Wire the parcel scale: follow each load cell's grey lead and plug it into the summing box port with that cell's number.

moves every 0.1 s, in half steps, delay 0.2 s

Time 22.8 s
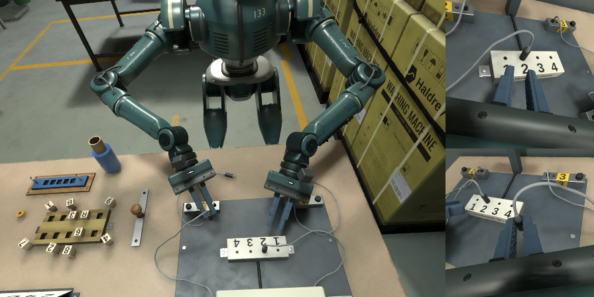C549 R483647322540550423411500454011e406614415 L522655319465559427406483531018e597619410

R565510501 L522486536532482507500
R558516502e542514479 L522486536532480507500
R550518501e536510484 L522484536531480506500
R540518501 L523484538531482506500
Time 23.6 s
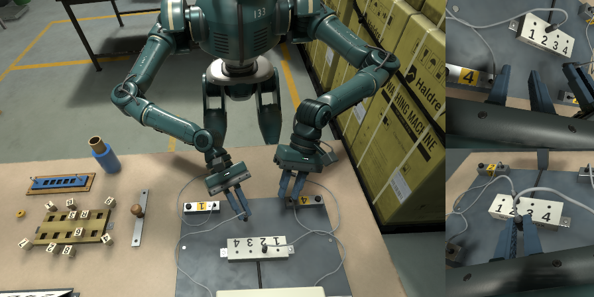C549 R504652322539551423411500455011e421620408 L532648336475585453406466489027e603610410

L522482536532480507500
R500500500 L520482538531482506500
L522484539531482506500
L523488541532482507500
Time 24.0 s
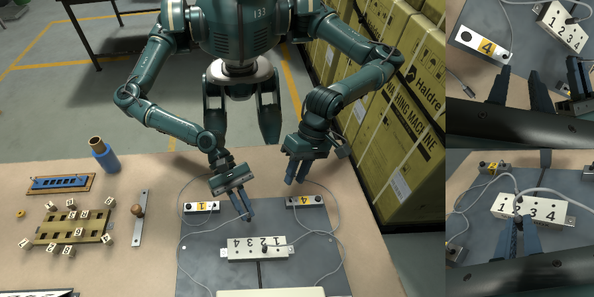C549 R505653322539551423411500455011e422620408 L537644344476592470412466467027e605607411

L523492541532480507500
L523500541532480507500
R500500500 L523508541532480507500
L520520538532480507500
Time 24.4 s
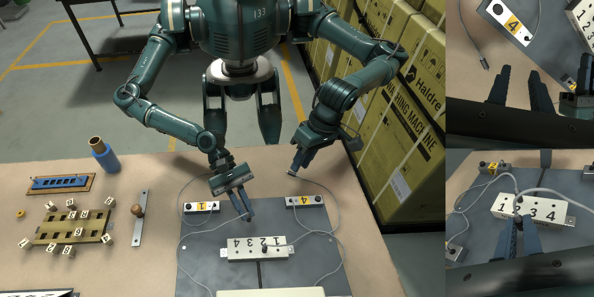C549 R505653322539550423411500455011e422620408 L542643353473596489421471446027e608607413

L515528531530482509500
L512534524529482507500
L508536519531482506500
L504536515529482507500
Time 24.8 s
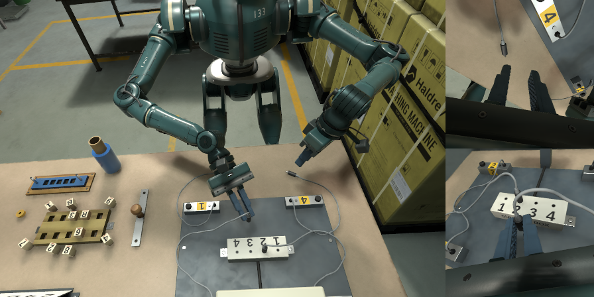C549 R505653322539551423411500455011e422620408 L545648361468594507432482429027e610610415

L502532512525484505500
L501528507522486505500
L499526506519488505500
L500522503514490504500
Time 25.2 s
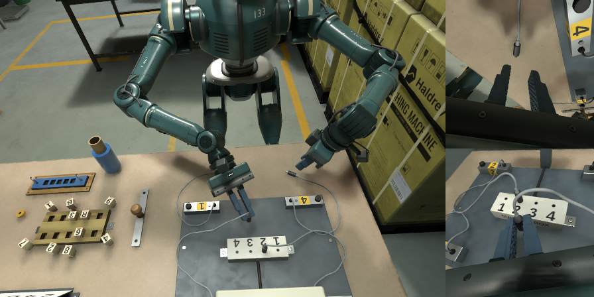C549 R505653322539551423411500455011e422620408 L546656363461590521442494419027e608614415

L500520503510494502500
L498518501507496502500
L500518500
L502512499
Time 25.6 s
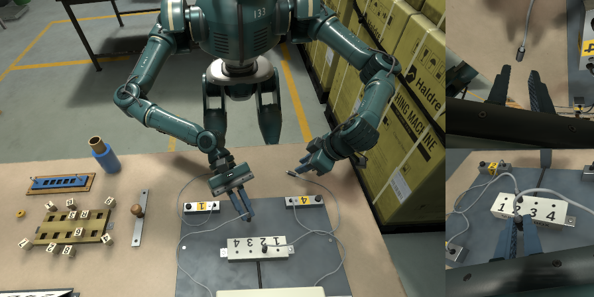C549 R505653322539551423411500455011e422620408 L546660364458587526447500415027e607617415

L500504500
hold
hold
R500502474
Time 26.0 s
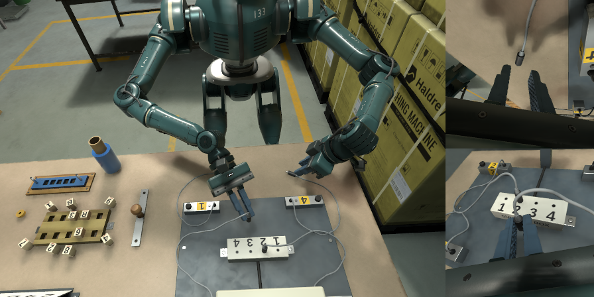C549 R505653322539551423411500455011e422620408 L546662364458587526447500415027e607618415

R499504452499502498500
R500506446
R499506449
R499508454
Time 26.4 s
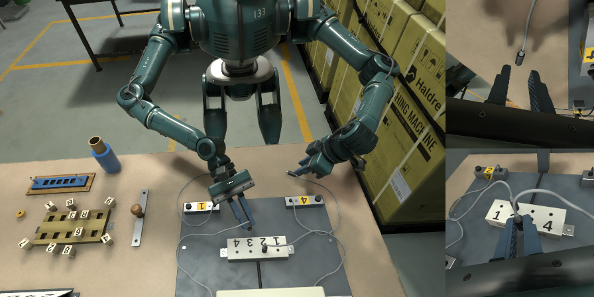C549 R505654314539550423410501456011e427620406 L546662364458587526447500415027e607618415

R499508464498500501500
R500508474
R499510483e515496496
R499512493e507496496
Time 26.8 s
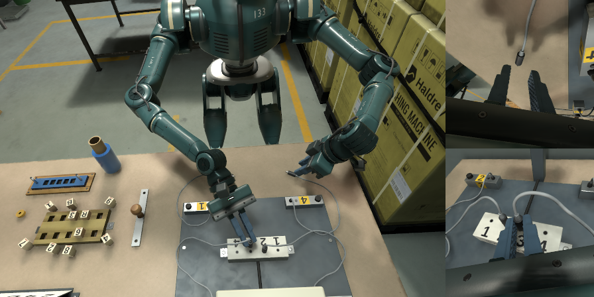C549 R505656306539550422410500456011e433619403 L546662364458587526447500415027e607618415

R499512498
R500510500
R501510502
R500514503
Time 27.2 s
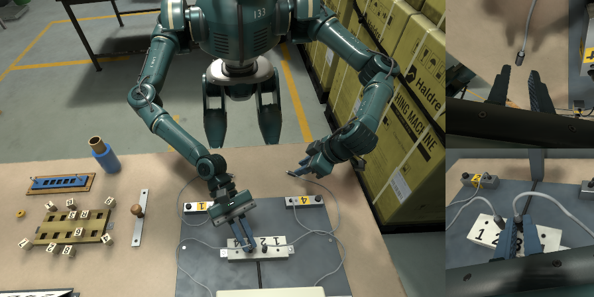C549 R505658305538550422410500456011e434619403 L546662364458587526447500415027e607618415

R498520501503500500500
R497524500504500502500
R497524500504500502500
R496528501504500502500
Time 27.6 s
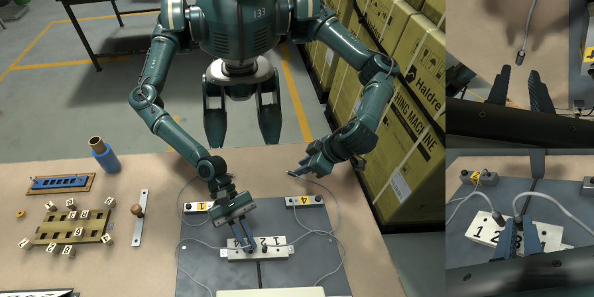C549 R505660305539550423411500455011e435620403 L546662364458587526447500415027e607618415

R496534501505500503500
R496536501
R496536501508502504500
hold
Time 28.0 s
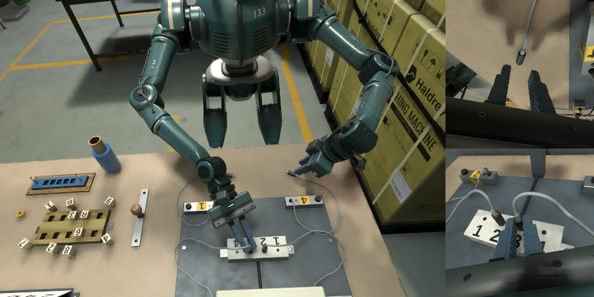C549 R505660305540549422411500455011e435620404 L546661364458587526447500415027e607618415

hold
R496540501 L494516502
L486530509
R496530501 L488534507
R497518500505502503500 L494532502502498499500
R498506501504502502500 L496528501
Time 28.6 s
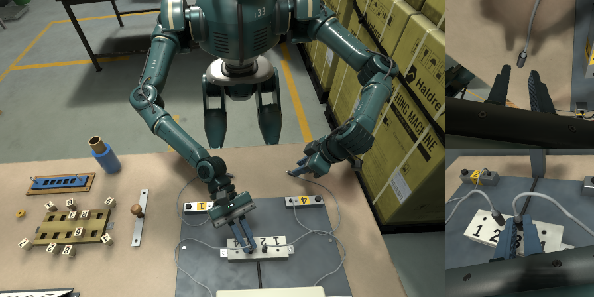C549 R505660305539549422411500455011e435620403 L544665366458587526447500415027e607620416

R500498500501500502500 L497522500
R500496500500500500500 L500514500
L500508500
L500504500
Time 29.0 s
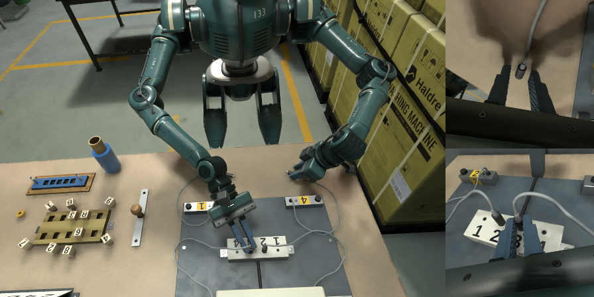C549 R505660305539550423411500455011e435620403 L543671366458587526448501415027e607622416

hold
hold
L500502500
L500504500
hold
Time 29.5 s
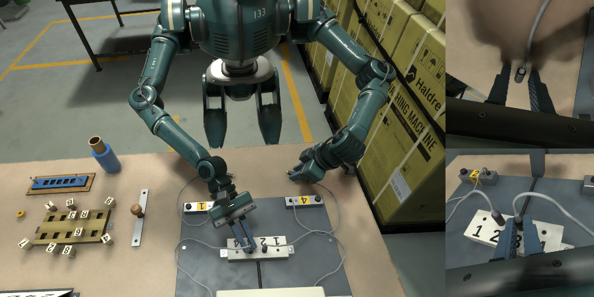C549 R505660305539550423411500455011e435620403 L543672366458587526448501415027e606622416

hold
R500500500500500500500 L497502503
R498506501 L495502504
hold
hold
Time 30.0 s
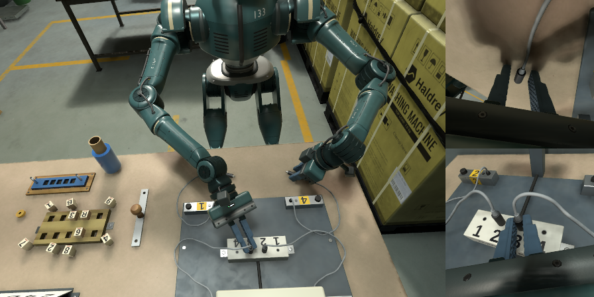C549 R505660305539550423411500455011e435620404 L543672366458587526448500415027e606622416

hold
R498508501501500502510 L498502501501500502473
R498508501501500502506
R500506500
hold
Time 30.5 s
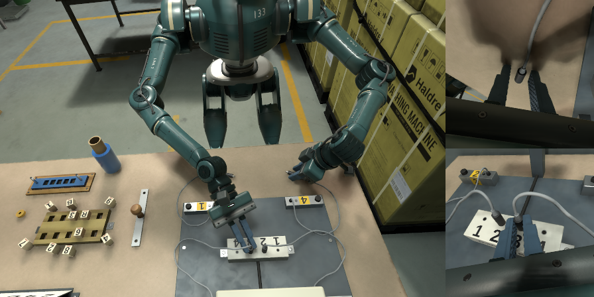C549 R505661305539550422411500455016e435621404 L543672366458587526448500415021e606622416

hold
hold
R500500503
R493490516
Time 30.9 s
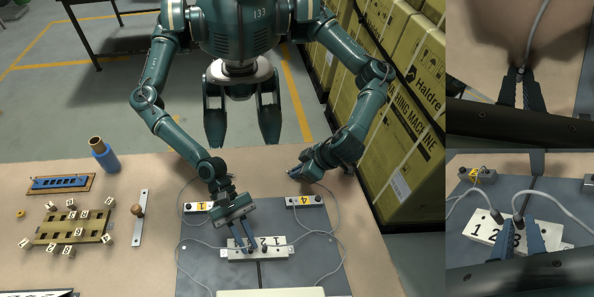C549 R505661305539550423411500455017e435621404 L543672367457587526448500415011e606622416

R486482530502502499500
R483482532508510494500
R484486528514516489500
R486486527519520485500e481494505
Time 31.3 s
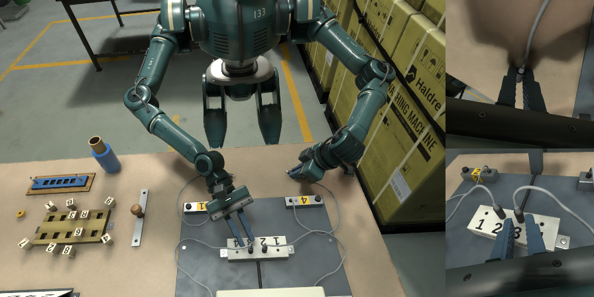C549 R502658310537551423409503458017e429621405 L543672367457587526448500415011e606622416

R487486529520524484500e484494505 L500498500499502498500
R487486529519526482500e485498504 L505480496493504498500
R488488530519526482510e488502505 L506460492489508499500
R487484531520524484500 L510450490481514495500
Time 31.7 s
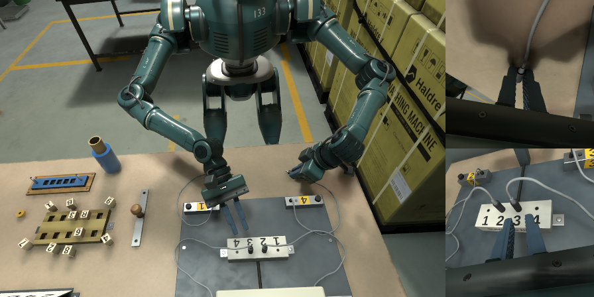C549 R499655317531558424405520476017e425621407 L543671366459587525447499416011e607621416

R487486531522524482500 L510446487474518493500
R488488530520524484500 L505446483471520493500
R490488532520524484500 L502446480471520493500
R490488532520526484500 L501448479471522493500
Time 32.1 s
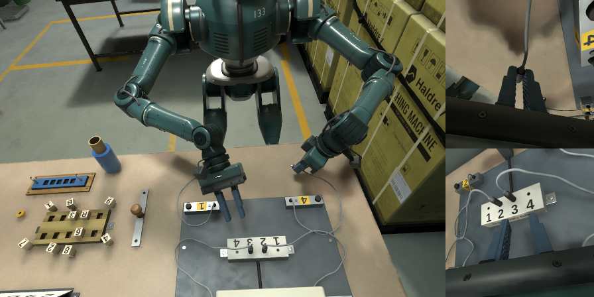C549 R496651324525566429406534499027e422621408 L545659363465593514436487424011e609615416

R488488533520526484500 L497448474471522493500
R490486532520524484500 L492450471471520493500
R490486532520524484500 L485452469471520493500
R491488533519524482500 L478458464468520493500
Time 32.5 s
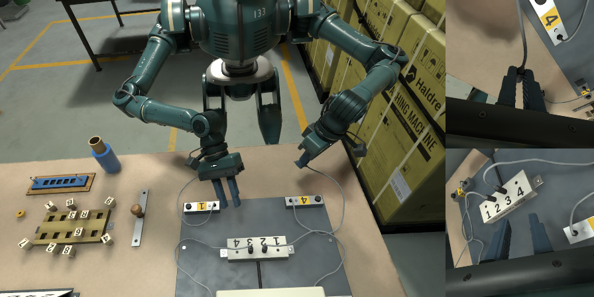C549 R494648331521573435414545523027e421621408 L544647358472596498424476440011e609609414

R491488533519524482500 L473462460468520493500
R490488532522524482500 L469470458471522493500
R491486533522524482500 L465476457471522493500
R494488533520526484500 L462482456469520494500
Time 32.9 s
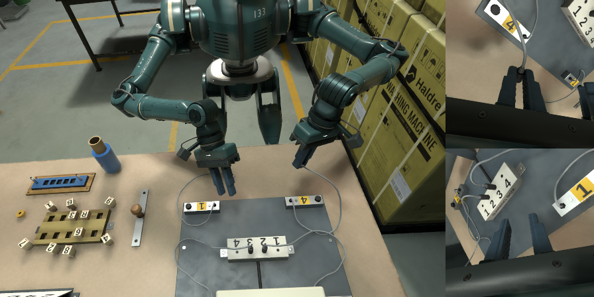C549 R492646339520580443427551545027e419621409 L539639349475595480413469460011e605605411

R494488533520526484500 L457488457469520494500
R492488535520524484500 L457494457468520493500
R492488535520524484500 L456498459468520493500
R492490535520524484500 L453500461469520494500
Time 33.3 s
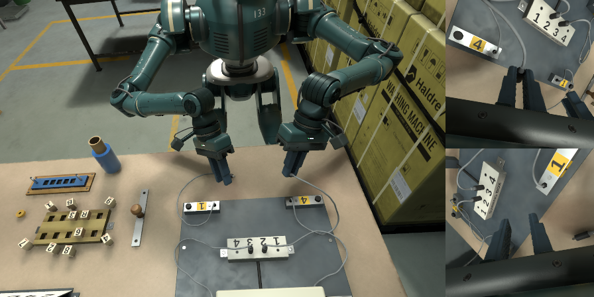C549 R490643346521585452444551566027e418621410 L529636339476590462407468483011e599604408

R492492535520524484500 L451506462471520493500
R492494535520524484500 L451512465471520493500
R494498536519524482500 L452516470469520494500
R495502538520524481500e485508513 L453520474469520494500
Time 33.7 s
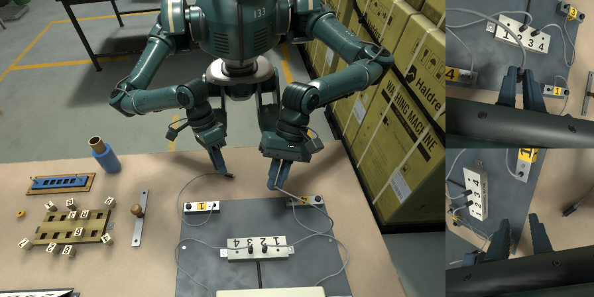C549 R488641354524589461465545582027e416623411 L519637331474581447404472505011e592605405

R494506536522524482500 L454522476469522494500
R494512533520524484500 L454528478471522493500
R495518532520524484500 L458532483471520493500
R496524527520526484500 L461530488472518494500
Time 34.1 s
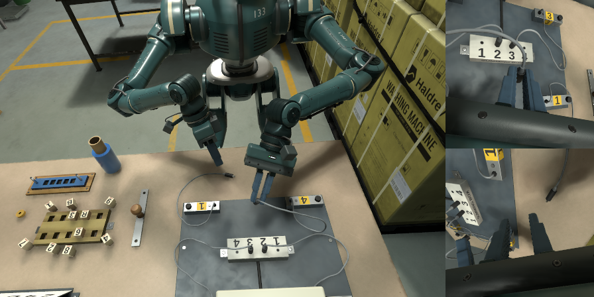C549 R487642362530590470487535593027e413626415 L508642325468569435405481527011e588610404

R498528523520524484500 L467528491475516495500e487520500
R500530518519524482500 L469526494478514495500e487516500
R500530516519524482500 L475524497482512497500
R499528511519520485500 L482520497485510497500
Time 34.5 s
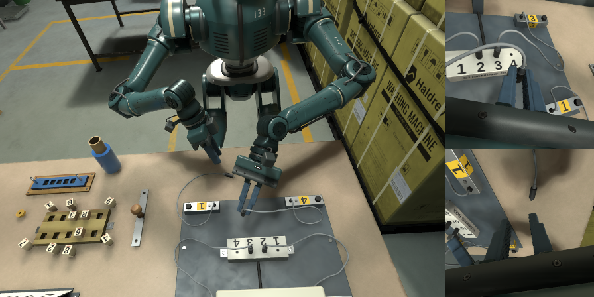C549 R486648367537590477509521597027e410631419 L500648323462557427409492541011e584614404

R501526507515518487500 L486518499487508497500
R501522504514516489500 L489512499490506498500
R501520504512514490500 L492508499493506498500
R501518502509512492500 L494504499
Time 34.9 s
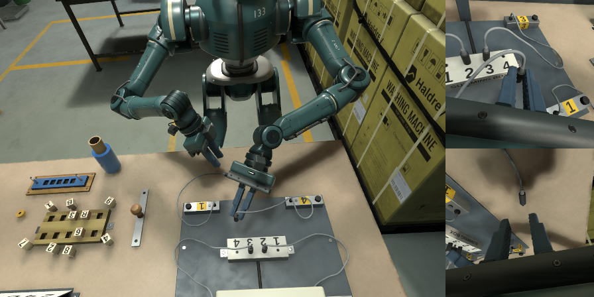C549 R486654369544588483525506597027e409636423 L496652322458550424412499548011e583618405

R501518502506510495500
R501516502
R500516500502502499500
R500510500
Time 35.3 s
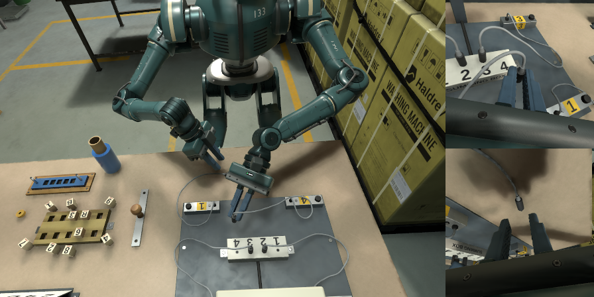C549 R486658370547587484532500595027e409638425 L496653322457549424413500549011e583619405

R500504500
hold
hold
L503502475
L502506452502500499500
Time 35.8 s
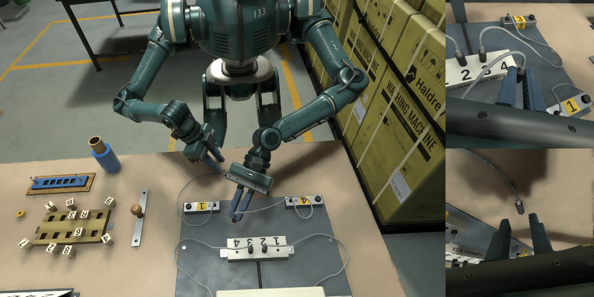C549 R486659370547587484532500595027e408639426 L496653322457550424413500549011e583619405

L501510445
L499510449502498499500
L500508456
L502508465
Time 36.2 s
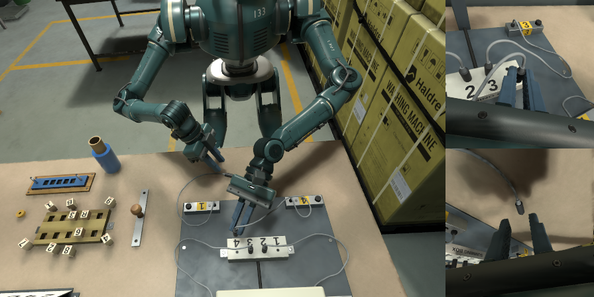C549 R486659370547587484532500595027e408638426 L496654311458551425413500549011e575617403

L503512475498500501500
L500514484
L501514494
L500512500
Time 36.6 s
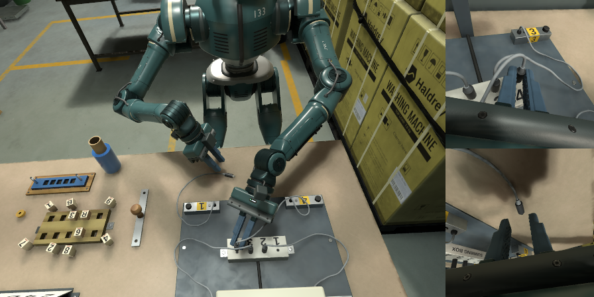C549 R486659370547587484532500595027e409638426 L497657305458550425413500549011e569617402

L500510500
L500510500
L500512500502500499500
L501520502504500499500
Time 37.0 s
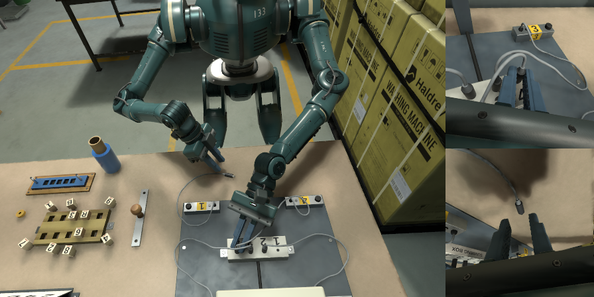C549 R486659370547587484532500595027e409638426 L496659305458550425413500549011e568618403

L503522500
L503524500503500497500
L504528502
L504536502
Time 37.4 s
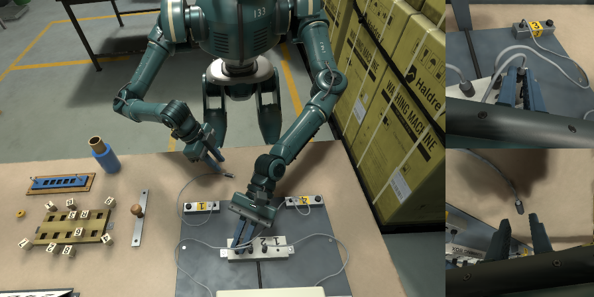C549 R486659370547587484532500595027e409638426 L496661305457551425413500549011e567618403

L504536502507498496500
hold
hold
hold
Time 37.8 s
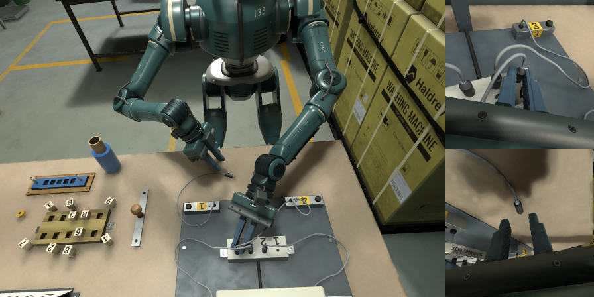C549 R486659370547587484532500595027e409638426 L496661305458550425413500549011e567619403

R512516493 L504540502
R527530488 L504542502
R525538490500502500500 L504532502
R515538490 L503518500506500498500e500494497
R509534495 L500506500504500499500e502494499
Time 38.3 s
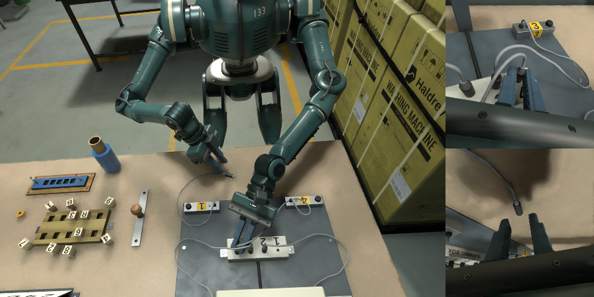C549 R490663369547587484533500595027e412641425 L496661305458550425413500549011e567619403

R505526496 L500496500501498502500e503492497
R502518499 L500494500e500496497
R500512500
R500506500499500498500
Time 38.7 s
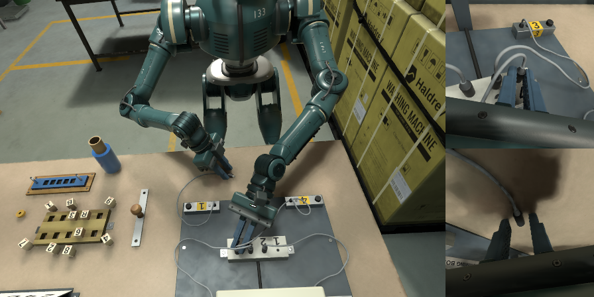C549 R492670368547587484533500594027e413643426 L496660305458551425413499549011e568617402

hold
hold
L500506500
L501516502502500499500
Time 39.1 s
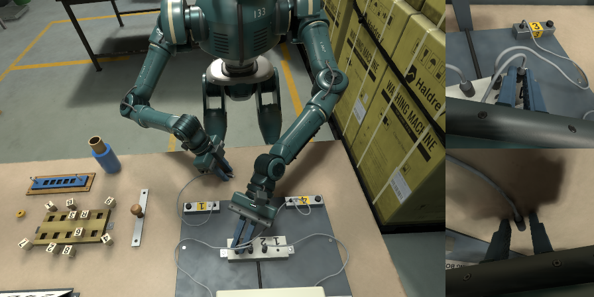C549 R492671368547586483533500594027e412643427 L496660305458551425412499548011e568617402

L501520502503500497500
hold
L501512502502500499500
R502502499500500500473 L501506502502500499510
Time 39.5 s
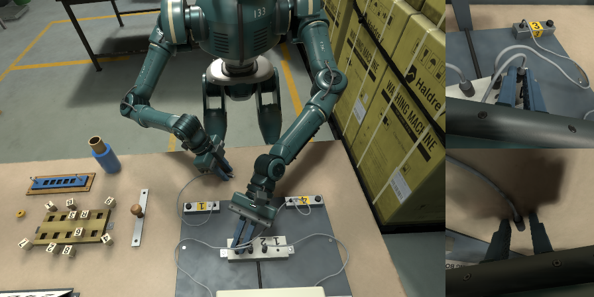C549 R492671368547587483533500594027e412643427 L496661305458551425413500549011e568618403

L500506500502500499506
R500502500
hold
R500498500 L504500502
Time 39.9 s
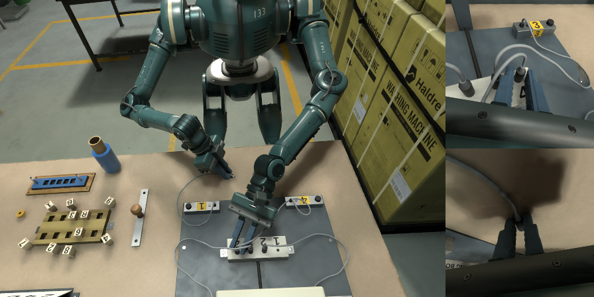C549 R492671368547586483533501594011e412643427 L496661305458551425413500549017e568618403

R496486501498496504500 L511492514
R493468501492490506500 L522482526
R492462499486482511500 L539474535
R492464499481478515500 L556470540
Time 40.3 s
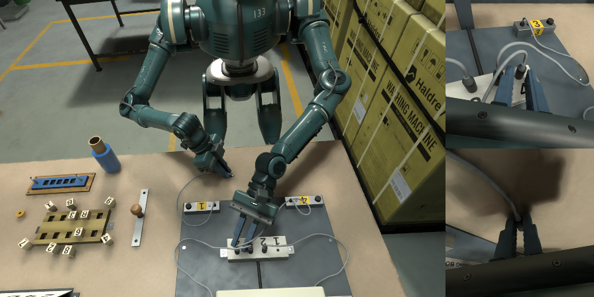C549 R491667368546587482530504595011e412642425 L499659308458551425413500549017e574618403

R493462498480476516500 L573470541506500498500e589476515
R493460495480474516500 L583472541511502494533e589458517
R494462492480474516500 L590476537515502490500
R494462492478474518500 L592482533518500490500
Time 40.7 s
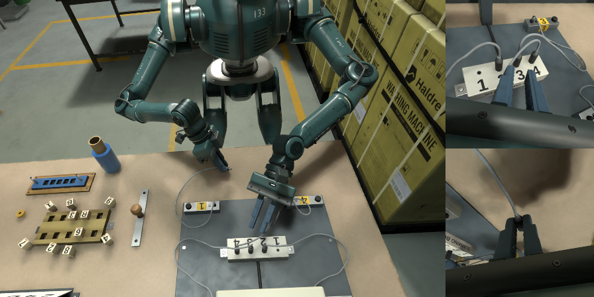C549 R489659368539589477510521597011e411636422 L514653317459555427413500549019e593613406

R495462491478474518500 L591484529518500490500
R497462487480476516500 L588484526516502492500
R500464484480476516500 L582486521516502492500
R503464482478474518500 L574490517514500491500e537472524
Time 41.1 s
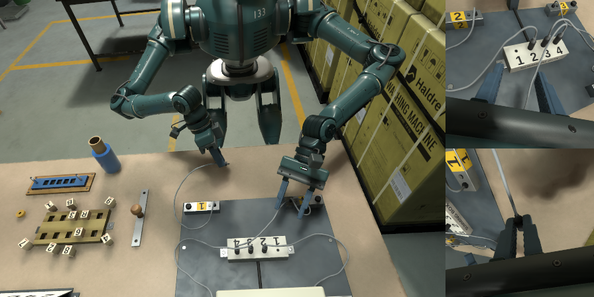C549 R488650365532590469488536592011e411631418 L534649324463566435413500549050e608605413

R505464478478474518500 L564492512512500493500
R508466475480474516500 L556494511511500494500
R510470471480474516500 L548496508509500495500
R512474470478476518500 L539496507507500496500
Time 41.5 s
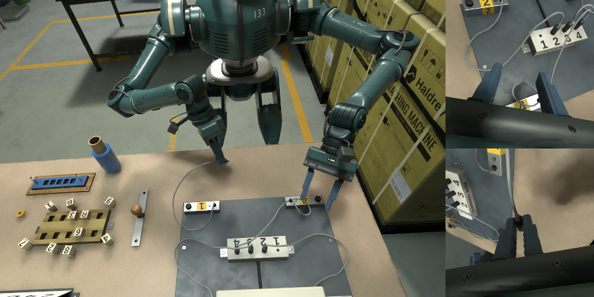C549 R489642361527588461464547581011e413625414 L549647327467574441413500549050e615601418

R514478470478476518500 L528496506
R516480466478474518500 L521498504503500497500
R518484465480474516500 L511498501
R518488465480474516500
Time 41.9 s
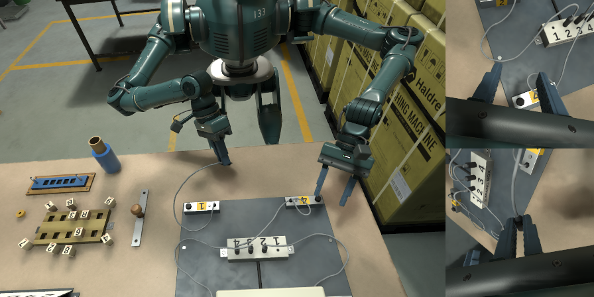C549 R492637354524584451443553563011e417620410 L556646329469577445413500549050e618600420

R519490464477474516500
R522494464477474516500
R523494465480476516500
R522496467480476516500
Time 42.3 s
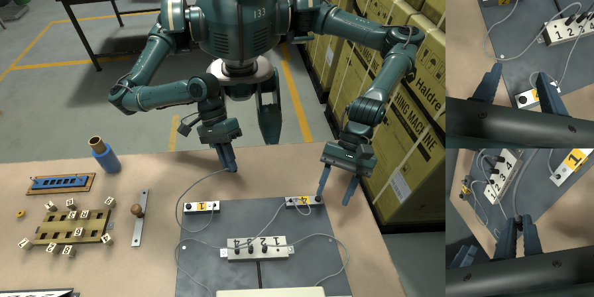C549 R497635346524578443426553541011e420617408 L556646329469577445413500549050e618600420

R523496465478474518500
R523498465478474518500
R525500467479474515500
R527504470479474515500
